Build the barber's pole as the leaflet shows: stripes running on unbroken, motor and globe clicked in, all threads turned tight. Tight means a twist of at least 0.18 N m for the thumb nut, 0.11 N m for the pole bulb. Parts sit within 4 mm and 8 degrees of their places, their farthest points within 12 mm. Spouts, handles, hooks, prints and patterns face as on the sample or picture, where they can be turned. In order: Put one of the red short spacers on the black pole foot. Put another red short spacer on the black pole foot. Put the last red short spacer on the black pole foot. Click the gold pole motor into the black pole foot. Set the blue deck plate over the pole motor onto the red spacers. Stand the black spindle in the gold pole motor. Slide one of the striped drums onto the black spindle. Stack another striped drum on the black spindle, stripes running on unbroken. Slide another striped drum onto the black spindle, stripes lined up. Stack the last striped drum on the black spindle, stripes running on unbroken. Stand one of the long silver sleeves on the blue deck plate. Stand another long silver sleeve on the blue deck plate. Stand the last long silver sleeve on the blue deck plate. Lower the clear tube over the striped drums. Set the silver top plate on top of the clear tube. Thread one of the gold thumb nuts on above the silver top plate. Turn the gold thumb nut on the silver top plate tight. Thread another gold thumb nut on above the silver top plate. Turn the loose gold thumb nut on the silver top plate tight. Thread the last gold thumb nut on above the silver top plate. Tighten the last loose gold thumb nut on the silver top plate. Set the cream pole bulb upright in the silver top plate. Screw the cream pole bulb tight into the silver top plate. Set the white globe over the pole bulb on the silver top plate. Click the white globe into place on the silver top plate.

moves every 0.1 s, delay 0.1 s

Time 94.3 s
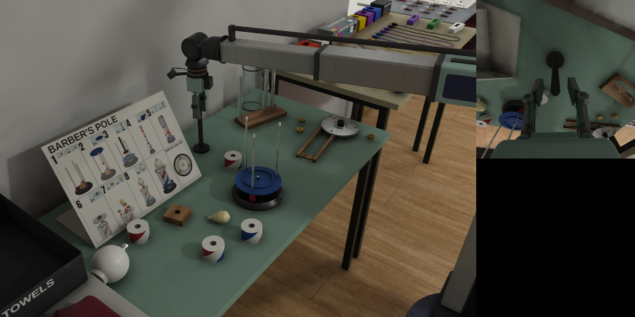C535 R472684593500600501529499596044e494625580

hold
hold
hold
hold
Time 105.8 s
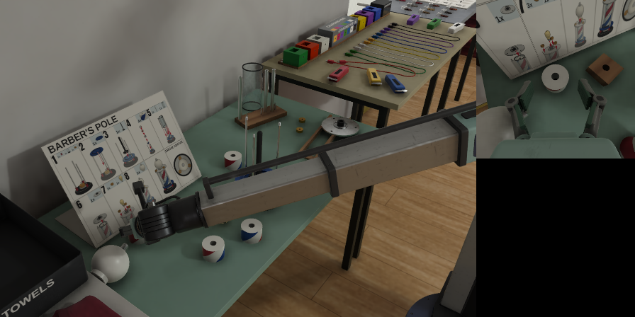C535 R440706476465566567589499546079e483663441

R486526525
R489521521
R491516516
R494510511
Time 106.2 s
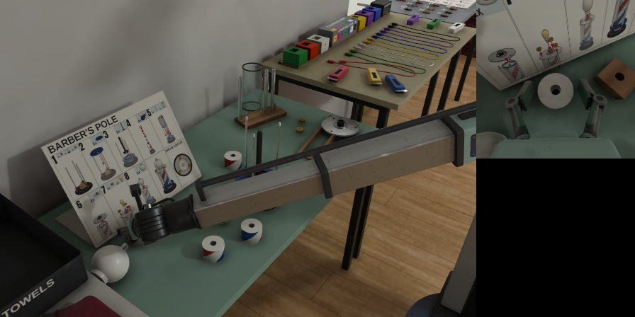C535 R435715484465566567589499546079e479671448

hold
hold
hold
hold
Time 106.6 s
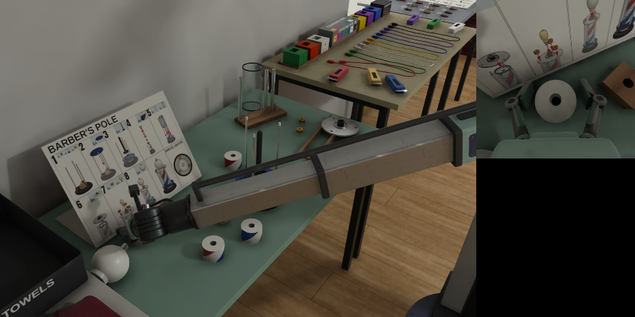C535 R434717486465566567589499547079e478673450

R500500500500500500469
hold
hold
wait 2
R500501500
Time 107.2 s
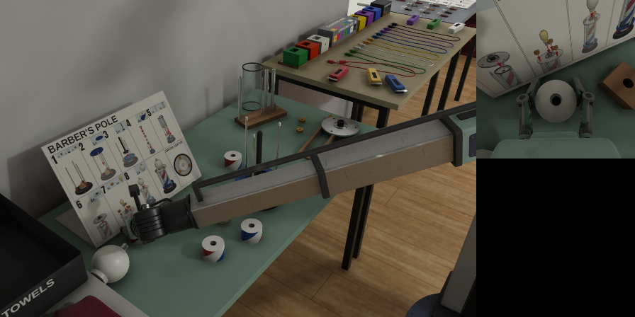C535 R434717486465566567589499547056e478673451

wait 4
R500497500
R500492500
R502480501
R504465502
R510451506500499501500
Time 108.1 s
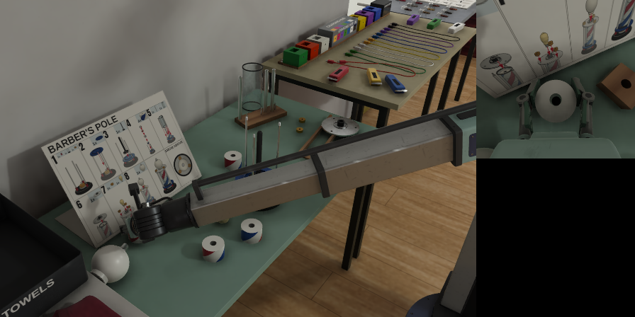C535 R434715486465566567589499547056e478671451

R517441510500498500500
R526439516500496500500
R535440521500496500500
R542447526500496500500
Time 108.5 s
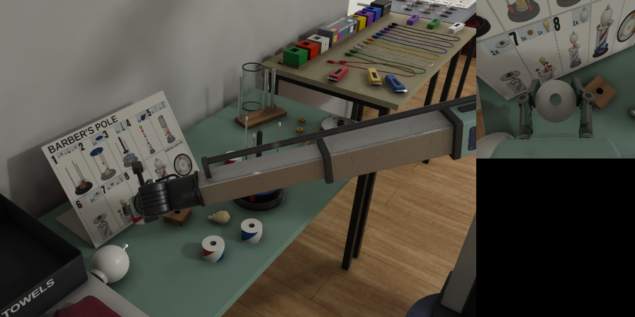C535 R438698489464566566588500548056e484655453

R548454529500496500500
R552459530501496500500
R554462532501495500500
R555463533501495500500
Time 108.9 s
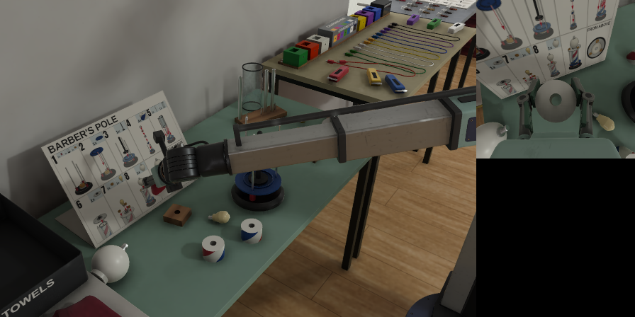C535 R453682497461566564585500552056e500641462

R555463533500496500500
R555463532500496500500
R555463532500496500500
R555462532500496500500
